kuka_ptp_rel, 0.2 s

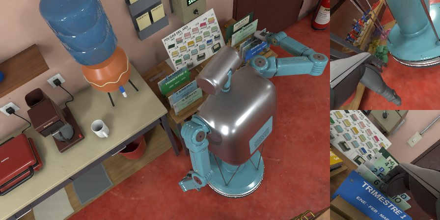R joints 111 137 -115 122 75 -25 -1, 306 -568 878, 30 -6 -95, 93 -20 31, 0, tips 18 49 120, 21 63 127, 4 63 127. L joints -16 14 8 52 83 -39 -128, 104 322 407, -8 12 -99, -57 81 14, 96, tips 15 12 123, 21 -106 124, 4 -106 125. Torso joints 242. Base. Camera -331 557 2327, 44 -23 -87, -69 -70 -17

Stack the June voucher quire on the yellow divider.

R: PTP_REL {A1 -2.35, A2 1.56, A3 3.42, A4 1.65, A5 3.27, A6 -0.81, A7 -1.64}
L: PTP_REL {A1 0.00, A2 -0.02, A3 0.10, A4 -0.12, A5 0.18, A6 -0.06, A7 -0.29}
